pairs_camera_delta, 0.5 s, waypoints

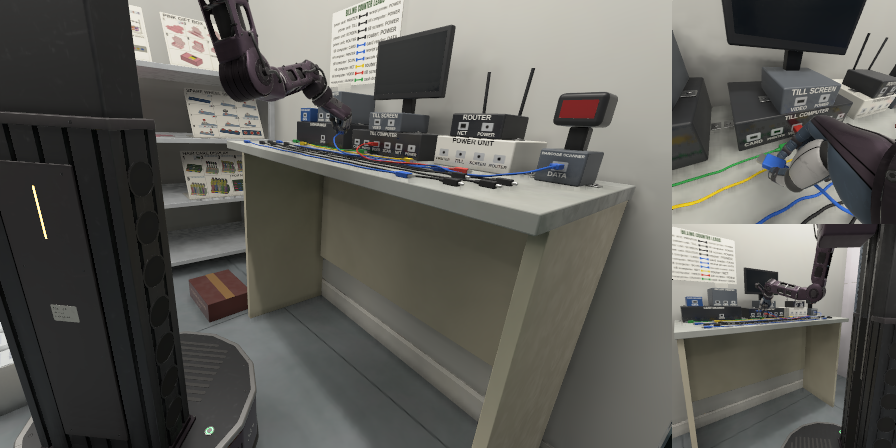R 17 -301 988, 2 64 77, 99 9 -11, 5, tips 13 26 104, 13 50 105, 6 38 53, -8 36 47, -18 35 43. Base. Camera 939, 6 -95 -31

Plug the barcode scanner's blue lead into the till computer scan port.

position x=+44 y=+19 z=-47 rotation rx=-1.6 ry=+21.7 rz=+7.3 grip=-5 thumb thumb_x=+1 thumb_y=+12 thumb_z=-3 index index_x=+2 index_y=-12 index_z=-4 ring ring_x=+0 ring_y=+0 ring_z=+0 little little_x=+0 little_y=+0 little_z=+0 | base forward=+0 left=+0 turn_left=+0.0
